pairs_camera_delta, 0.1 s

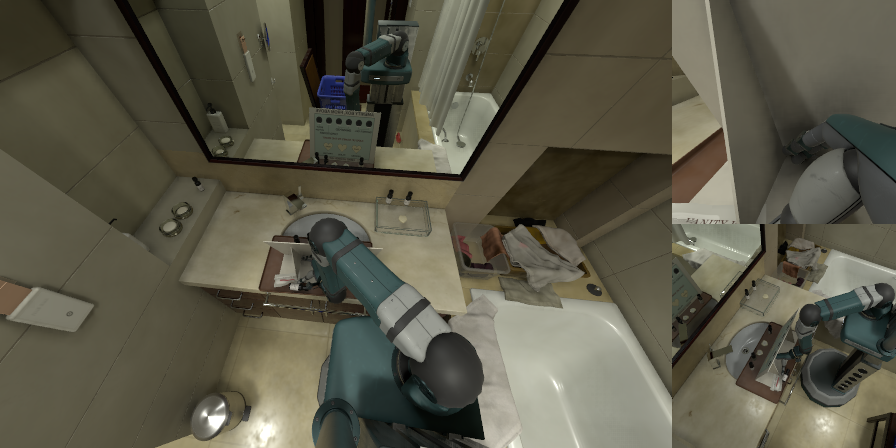R -151 207 1009, -76 25 60, 12 -85 51, 96, tips 15 -8 124, 21 102 125, 4 102 126. Base. Head 8 55. Camera 1755, 0 -57 -82

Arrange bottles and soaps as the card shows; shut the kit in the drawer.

position x=-1 y=-2 z=+1 rotation rx=+0.0 ry=+0.4 rz=-0.3 grip=+1 thumb thumb_x=+0 thumb_y=-10 thumb_z=-3 index index_x=+0 index_y=+4 index_z=-1 middle middle_x=+0 middle_y=+8 middle_z=-2 | base forward=+0 left=+0 turn_left=+0.0 | head pan=+0.0 tilt=-0.1
